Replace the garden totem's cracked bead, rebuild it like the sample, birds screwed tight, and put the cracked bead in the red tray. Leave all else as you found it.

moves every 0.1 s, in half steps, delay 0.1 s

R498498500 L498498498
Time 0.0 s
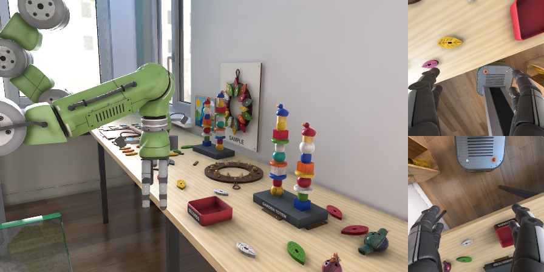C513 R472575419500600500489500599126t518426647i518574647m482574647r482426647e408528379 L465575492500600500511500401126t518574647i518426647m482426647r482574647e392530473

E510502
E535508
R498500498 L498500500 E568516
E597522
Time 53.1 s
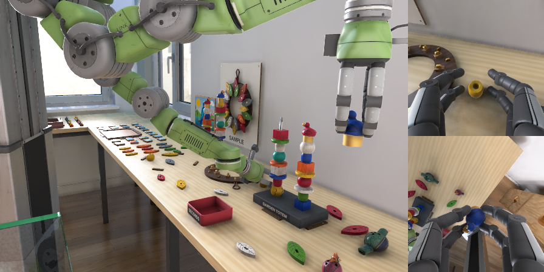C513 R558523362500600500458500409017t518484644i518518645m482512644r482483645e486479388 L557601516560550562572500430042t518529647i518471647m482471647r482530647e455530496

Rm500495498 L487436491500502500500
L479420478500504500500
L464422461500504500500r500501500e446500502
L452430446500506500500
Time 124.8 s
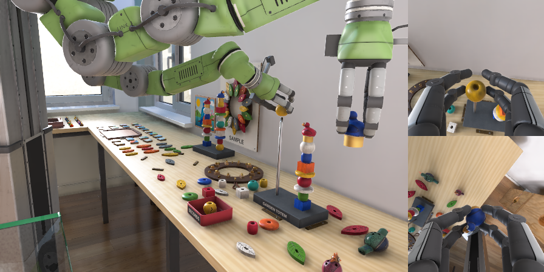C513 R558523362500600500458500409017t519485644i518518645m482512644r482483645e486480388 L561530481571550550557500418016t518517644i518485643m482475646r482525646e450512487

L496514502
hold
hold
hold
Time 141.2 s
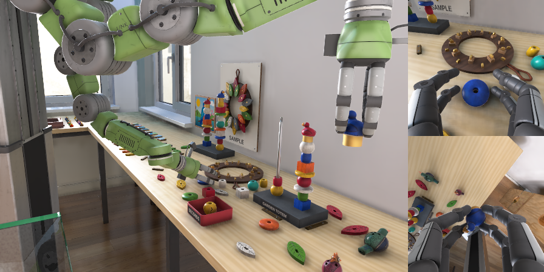C513 R558523362500600500458500409017t519485645i518518645m482512644r482483645e487480388 L502603525560550562572500430052t518533646i518466647m482466646r482535647e401537514

Lt500499500i500503500m500503500r500497500
Lt500499499i500505498m500507498r500493498
Lt500496498i500508497m500512497r500488497
Lt500494498i500509497m500513497r500487497
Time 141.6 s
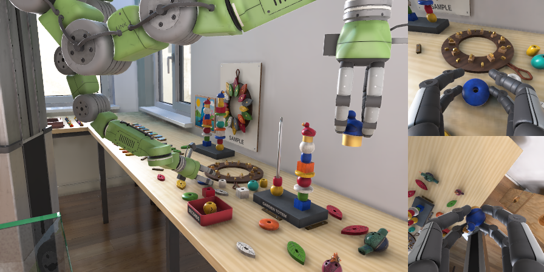C513 R557523362500600500458500409017t519485645i518518645m482512644r482483645e487480388 L502603524560550562572500430038t518528646i518474645m482467646r482532646e401537514

hold
Li500503500
Li500501500
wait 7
L498482503
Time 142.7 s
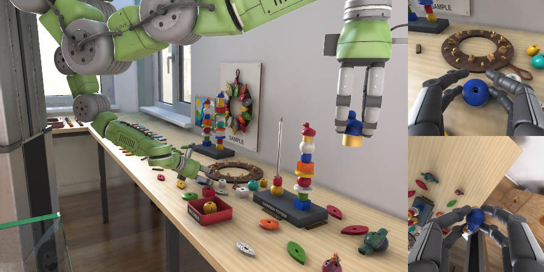C513 R558523362500600500458500409017t519485645i518518645m482512644r482483645e487480388 L502604524560550562572500430028t518524644i518480644m482468646r482532646e401537514

L499462502
L503438495
L511418488501502498500
L525410478501504498500
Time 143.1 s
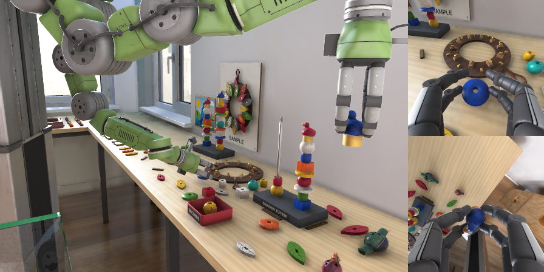C513 R558523362500600500458500409017t519485645i518518645m482512644r482483645e487480388 L503593524560550562571500430028t518524644i518480644m482468646r482532646e399534515

L536412469500504500500
L544416460500504500500
L549420456501506498500
L550422454501506498500
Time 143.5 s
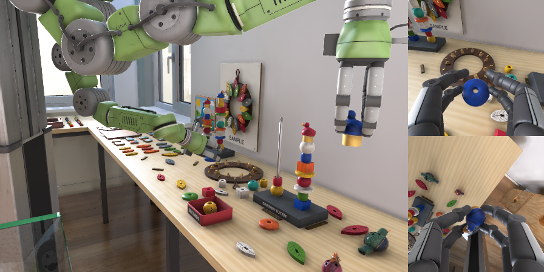C513 R557523362500600500458500409017t519485645i518518645m482512644r482483645e487480388 L511574516563550560569500427028t518524644i518480644m482468646r482532646e405531512

L549422453500506500500
L549422453498506499500
L547422455498506499500
L547422455500508500500
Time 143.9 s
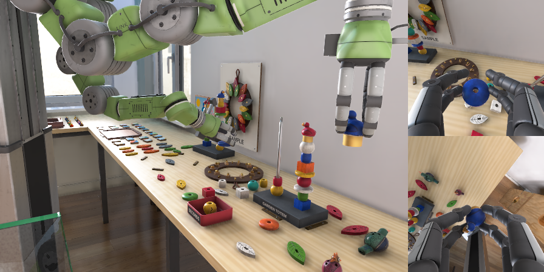C513 R558523362500600500458500409017t519485645i518518645m482512644r482483645e487480388 L522560506565550557566500425028t518524644i518480644m482468646r482532646e413529508

L549422456500508500500
L549422456498506499500
L549422453498506499500
L550424454500506500500
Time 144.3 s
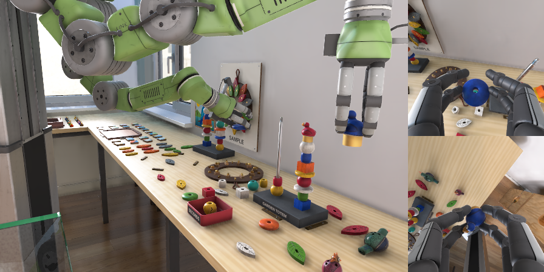C513 R558523362500600500458500409017t519485645i518518645m482512644r482483645e487480388 L533543496568550554562500422028t518524644i518480644m482468646r482532646e425525501

L554428457500506500500
L564436459500506500500
L575452464498506499500
L578484473498506499500
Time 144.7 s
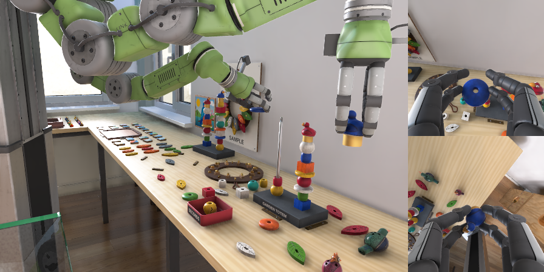C513 R558523362501600500458500409017t519485645i518518645m482512644r482483645e487480388 L548526484570550551559500419028t518524644i518480644m482468646r482532646e443515490

L569516484
L541534494
L512536501
L495532504
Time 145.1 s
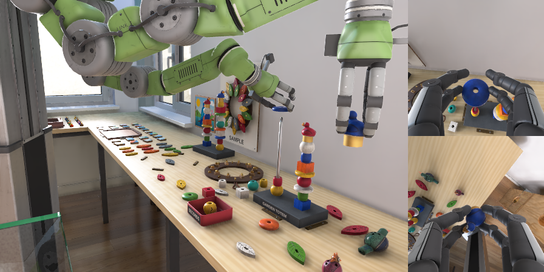C513 R558523362500600500458500409017t519485645i518518645m482512644r482483645e486480388 L561529481571550550557500418028t518524644i518480644m482468646r482532646e450513487

L493524503
L496514502
hold
hold
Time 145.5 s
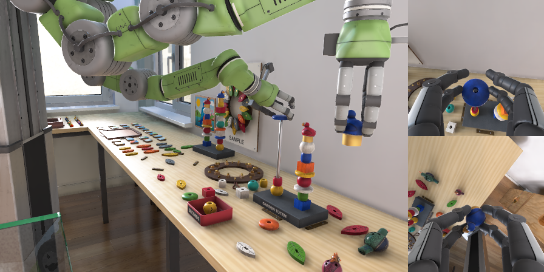C513 R557523363501600500458500409017t519485645i518518645m482512644r482483645e486480388 L561534481571550549557500418028t518524644i518480644m482468646r482532646e449515488

hold
hold
hold
hold
hold
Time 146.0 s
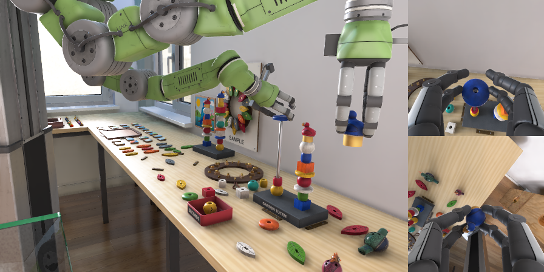C513 R558523362500600500458500409017t519485645i518518645m482512644r482483645e486480388 L561534481571550549557500418028t518524644i518480644m482468646r482532646e449515488

hold
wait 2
L496516502
L496538502
L496564502
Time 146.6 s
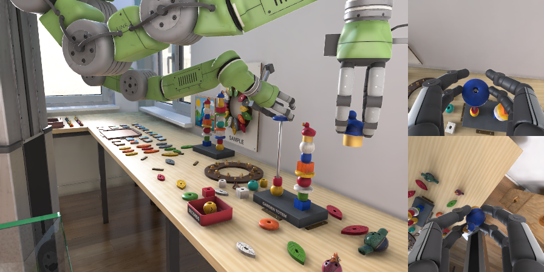C513 R558523362500600500458500409017t519485645i518518645m482512644r482483645e486480388 L561537481571550549557500418028t518524644i518480644m482468646r482532646e449517488

L499582502
L499594502
L497598501
L496600502
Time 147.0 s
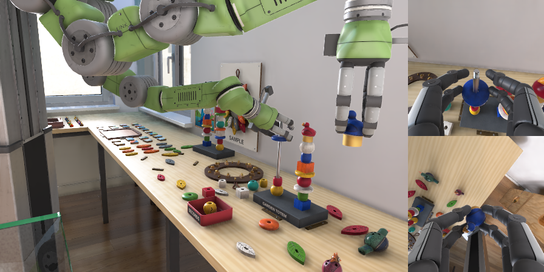C513 R558523362500600500458500409017t519485645i518518645m482512644r482483645e486480388 L561556481571550549557500418028t518524644i518480644m482468646r482532646e449522488

L496596502
L496582502
L497562501
L497542501t500504501i500495501m500507499r500493499
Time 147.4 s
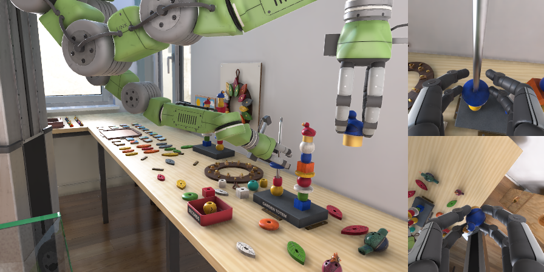C513 R558523362500600500458500409017t519485645i518518645m482512644r482483645e486480388 L561576481571550549557500418028t518524644i518480644m482468646r482532646e451526487

L497524501t500511502i500486503m500498500r500502500
L496510502t500516502i500480502m500492500r500508500
Lm500491500r500509500
Li500490500r500508500
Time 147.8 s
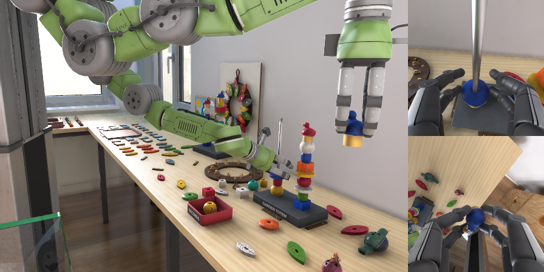C513 R558523362500600500458500409017t519485645i518518645m482512644r482483645e486480388 L561581481571550549557500418050t518534646i518468646m482465646r482535646e452526486

Lm500497500r500504500
Rt500507497 L496498499t500501500r500501500
L482496490
L465492481
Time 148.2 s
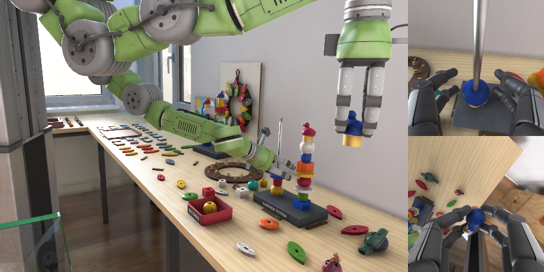C513 R558523362500600500458500409017t519485644i518518645m482512644r482483645e486480388 L560581480571550549557500418066t518541647i518459646m482459646r482542646e450527486

L439496476500502500500
L420506479500506500500t500497500i500503500m500503500r500497500
L418526510500510500500t500495500i500509500m500508500r500491500
L426544544500512500500t500495500i500505500m500506500r500494500
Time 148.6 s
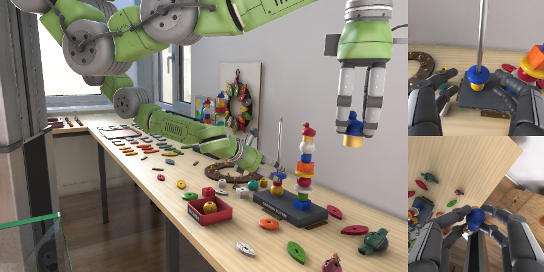C513 R558523362500600500458500409017t519485644i518518645m482512644r482483645e486480388 L547582476573550546554500416064t518540647i518460646m482460646r482540646e437532491

L440548568501514498500t500495500i500505500m500505500r500495500
L455542573501512498500t500495500i500504500m500505500r500495500
L471530560500508500500t500499500i500501500m500501500r500499500
L485518543500506500500t500496499i500507499m500507499r500493499
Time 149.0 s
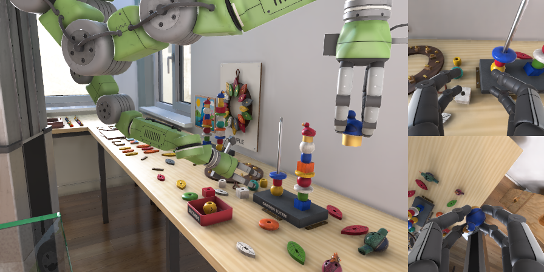C513 R557523363500600500458500409017t519485644i518518645m482512644r482483645e487480388 L536591488577550540546500411052t518534647i518466646m482466647r482534646e424537501

L494508523t500498500i500502500m500502500r500498500
Lt500497500i500503500m500504500r500496500
Lt500494499i500508499m500508499r500492499
L496498502t500500501i500499500m500499500r500501500
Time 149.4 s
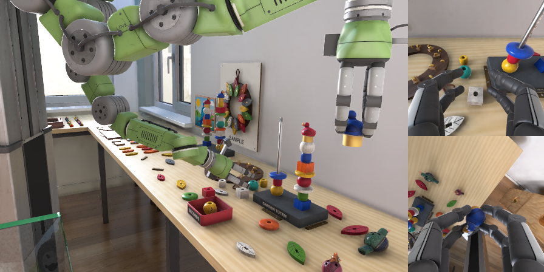C513 R558523362500600500458500409017t519485644i518518645m482512644r482483645e487480388 L534593493578550538544500410046t518531646i518470646m482470646r482530646e421538504

Lt500502501i500498501
L498502503r500505501
L499518502t500501500
L499532502i500499500
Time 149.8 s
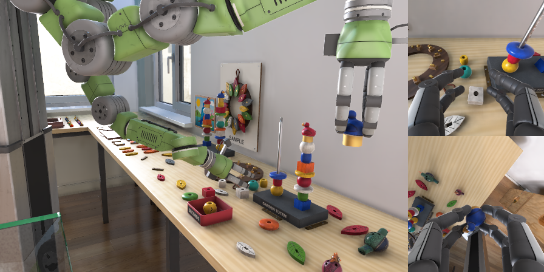C513 R558523362500600500458500409017t519485644i518518645m482512644r482483645e487480388 L534593493578550538544500410045t518531647i518470647m482470646r482530646e420538504

L499536502
L499530502t500496500i500503500m500502500r500497500
L499518502t500491500i500509500m500508500r500492500
L497510501t500487500i500512500m500511500r500488500
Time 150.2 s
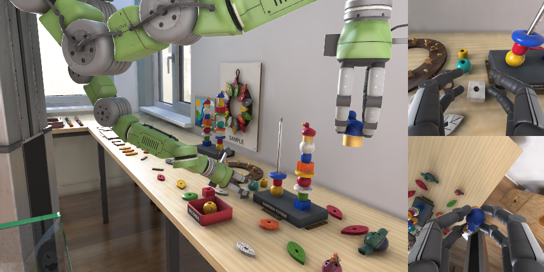C513 R558523362500600500458500409017t519485644i518518645m482512644r482483645e487480388 L535601493578550538544500410042t518529647i518471647m482470646r482529647e423539503

Lt500488500i500512500m500511500r500488500
Lt500494500i500506500m500510500r500495500
L498500503m500501499r500498499
Lt500497498i500504498m500506497r500492497
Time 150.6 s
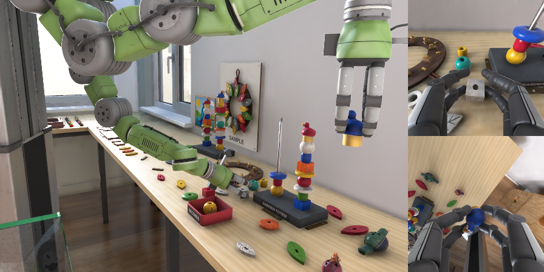C513 R557523362500600500458500409017t519485644i518518645m482512644r482483645e487480388 L534602493578550538544500410018t518516647i518482647m482477647r482523648e423539503

Lt500494497i500509496m500511496r500486495
Lt500492496i500512495m500515495r500484494
Lr500484495
Lt500497499i500504498
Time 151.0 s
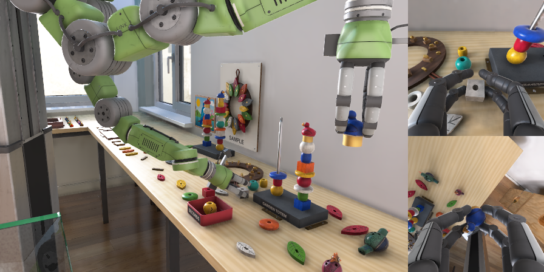C513 R558523362500600500458500409017t519485644i518518645m482512644r482483645e487480388 L535602493578550538544500410002t518509643i518492643m482477646r482522646e423539503

Li500501500
hold
hold
L497486501
L497468501
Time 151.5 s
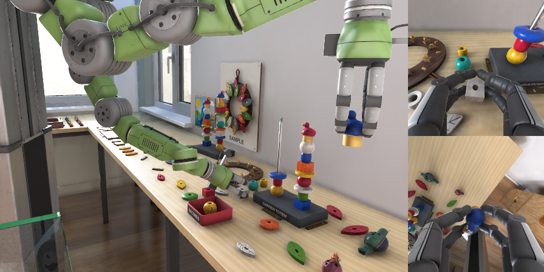C513 R558523362500600500458500409017t519485644i518518645m482512644r482483645e487480388 L534601493578550538544500410000t518508643i518493642m482477646r482522646e423539503

L500442500501498498500
L501418498
L506404494500496500500
L511398491500494500500
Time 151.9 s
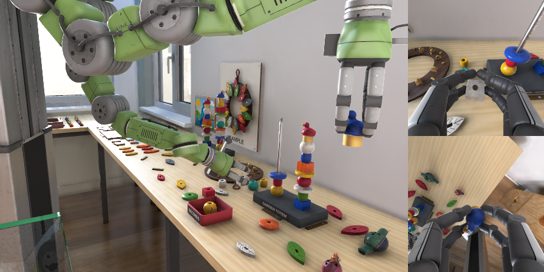C513 R558523362500600500458500409017t519485644i518518645m482512644r482483645e487480388 L535588493577550539545500411000t518508643i518493642m482477646r482521646e421537504

L515396486500494500500
L516396484500494500500
L514396483500494500500
L514396483501494498500
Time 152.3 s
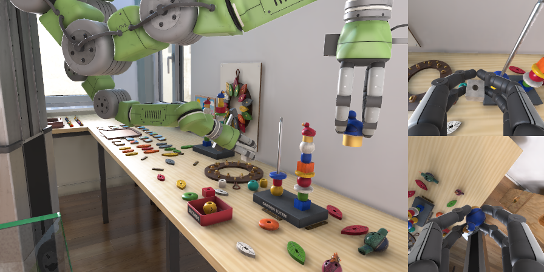C513 R558523362500600500458500409017t519485644i518518645m482512644r482483645e487480388 L538565490575550542549500413000t518508643i518493642m482477646r482521646e423532502

L517396482501492498500
L517398482498492499500
L517396482498494499500
L518398483500494500500
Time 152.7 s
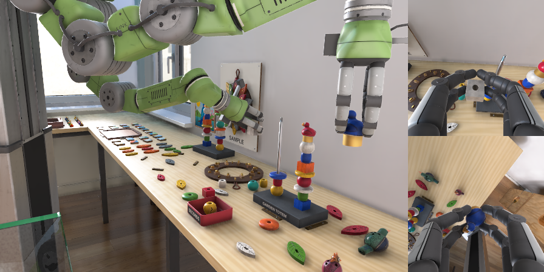C513 R558523362500600500458500409017t519485644i518518645m482512644r482483645e487480388 L543540485574550546553499415000t518508643i518493642m482477646r482521646e432524496

L532406485500494500500
L551418486500494500500
L566454489
Re503502499 L575498493e562464477
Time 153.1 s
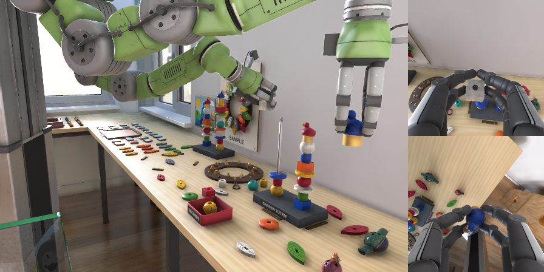C513 R558523362501600500458500409017t519485644i518518645m482512644r482483645e487480388 L553524481571550549557500418000t518508643i518493642m482477646r482521646e445515489

L554526498
L521538502
L499538502
L494526501
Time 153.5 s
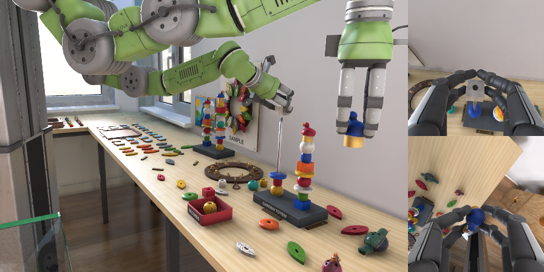C513 R558523362500600500458500409017t519485644i518518645m482512644r482483645e487480388 L561530481571550549557500418000t518508643i518493642m482477646r482521646e450513487

L494516501
L496508502500500500500
hold
hold
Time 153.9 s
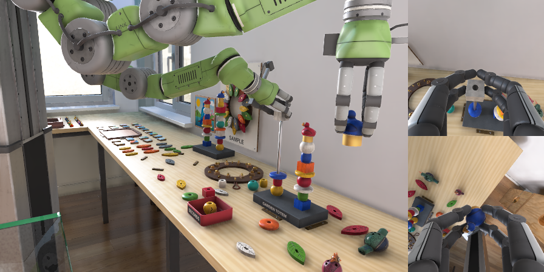C513 R558523362500600500458500409017t519485644i518518645m482512644r482483645e487480388 L561533481571550549557500418000t518508643i518493642m482477646r482521646e449514487

hold
hold
L496514502e505514496
L497534501e503520499
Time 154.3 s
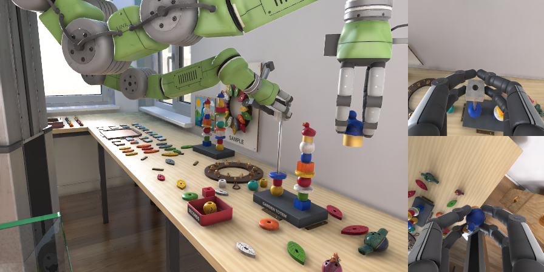C513 R558523362500600500458500409017t519485644i518518645m482512644r482483645e487480388 L561533481571550549557500418000t518508643i518493642m482477646r482521646e449514488

L497556501
L499574502
L498590503
L496594502
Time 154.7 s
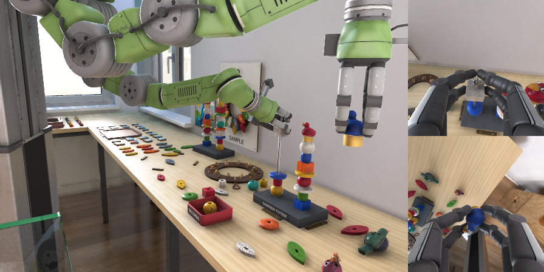C513 R558523362500600500458500409017t519485644i518518645m482512644r482483645e487481388 L561550481571550549557500418000t518508643i518493642m482477646r482522647e449521488

L496594502
L496590502
L497574501
L497556501m500514496r500485495
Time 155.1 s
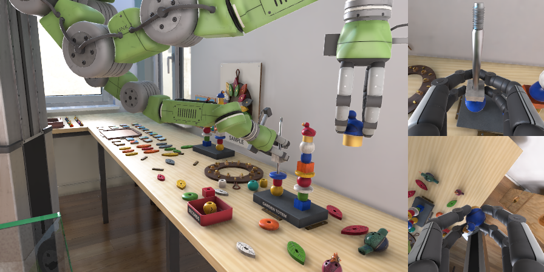C513 R558523362500600500458500409017t519485644i518518645m482512644r482483645e487481388 L561570481571550550557500418000t518508643i518493642m482477646r482522647e450525487

L497536501t500505501i500495501m500509497r500491497
L496522502t500515503i500484503m500499499r500501499
L496510502t500521503i500477504m500493500r500509500
Lt500517502i500481503m500492500r500509500
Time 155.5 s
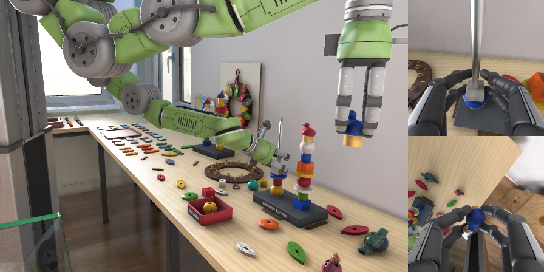C513 R558523362500600500458500409017t519485644i518518645m482512644r482483645e487481388 L561576481571550549557500418026t518522646i518480645m482475646r482524646e450526487

Lm500493501r500508501
Lm500497500r500504500
L497498501m500499500r500501500
L486496493
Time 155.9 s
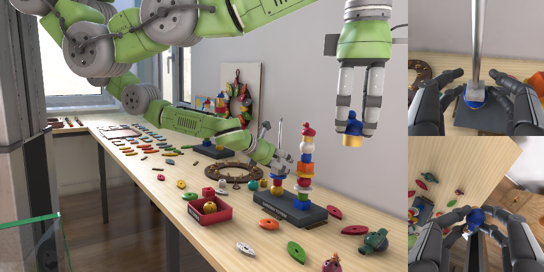C513 R558523362500600500458500409017t519485644i518518645m482512644r482483645e487481388 L561576481571550549557500418045t518531646i518470647m482469646r482531647e450526487

L469494481
L453496463500504500500
L444502447500508500500t500503500i500497500m500497500r500503500
L454520435500514500500t500509500i500491500m500492500r500508500
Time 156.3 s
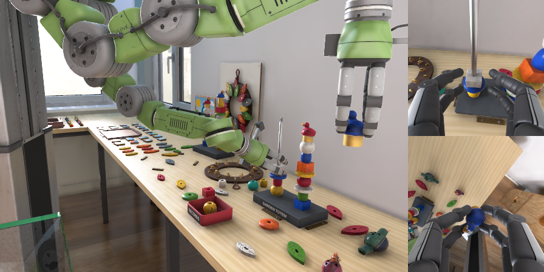C513 R558523362500600500458500409017t519485644i518518645m482512644r482483645e487481388 L552576472573550547554500416047t518531647i518469647m482469646r482532647e444528486

L472538428500520500500t500510500i500490500m500490500r500510500
L484548424500524500500i500492500
L490552426500526500500r500504500
L493550428498524499500
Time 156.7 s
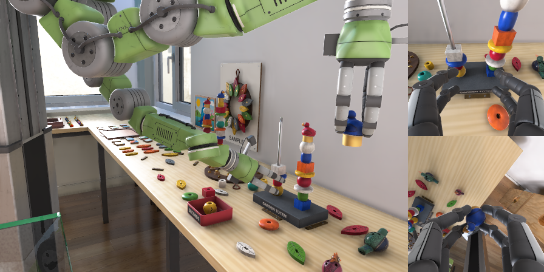C513 R558523362500600500458500409017t519485644i518518645m482512644r482483645e487481388 L548586455580550534539501408066t518541646i518460647m482459646r482541647e442530482

L492546434498520499500
L490532450497514501500
L492520468499510502500
L496510485
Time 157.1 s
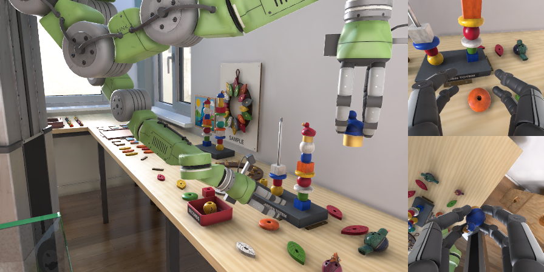C513 R558523362500600500458500409017t519485644i518518645m482512644r482483645e487481388 L547594443583550525529500404066t518541647i518459647m482459646r482541647e444530477

hold
hold
L499498502
hold
